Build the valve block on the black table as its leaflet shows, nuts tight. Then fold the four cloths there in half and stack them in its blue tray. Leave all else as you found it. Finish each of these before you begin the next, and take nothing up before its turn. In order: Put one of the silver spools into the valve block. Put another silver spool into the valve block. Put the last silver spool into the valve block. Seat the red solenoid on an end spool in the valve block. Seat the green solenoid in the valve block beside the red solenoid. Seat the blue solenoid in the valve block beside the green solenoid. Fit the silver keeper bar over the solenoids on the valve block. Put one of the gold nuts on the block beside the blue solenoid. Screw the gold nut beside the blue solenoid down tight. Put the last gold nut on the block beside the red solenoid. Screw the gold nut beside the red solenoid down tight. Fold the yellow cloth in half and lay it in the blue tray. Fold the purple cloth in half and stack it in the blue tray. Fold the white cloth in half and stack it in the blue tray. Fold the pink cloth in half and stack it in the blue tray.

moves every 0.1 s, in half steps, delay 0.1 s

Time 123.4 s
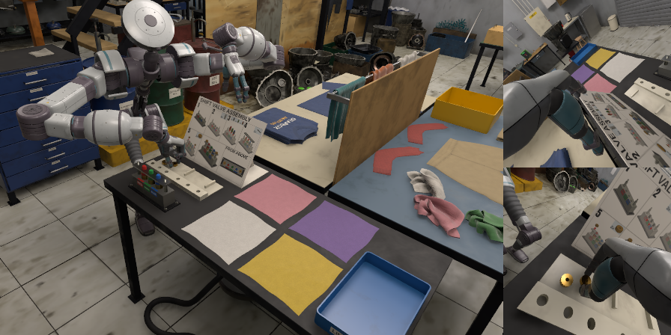C533 R420730616500600500564500576012t521535653i523579655m509554593e295668577 L484650636500600500445500584119t522514652i530370654m506370654e532640746

R500500500t501513497i502489497
R500498500t501514497i502488497m500500496
Rt502513497i502487496m500500496
R500496500m500500496
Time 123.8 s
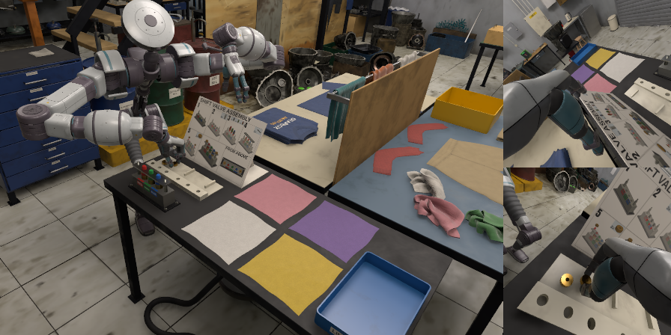C533 R420730616500600500565500576009t520537653i524579655m509554588e295668577 L484650636500600500445500584119t522514652i530370654m506370654e532640746

R500496500m500500496
R500492500
R500488500t503513497m500500496
R500488500
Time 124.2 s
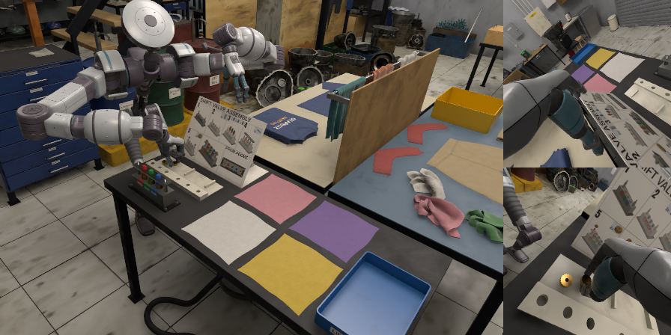C533 R420729616500600500564500576009t520537653i523578655m509554583e295667577 L484650636500600500445500584119t522514652i530370654m506370654e532640746

Rm500501497
hold
hold
R501492498i502488497m500501499
R501480496
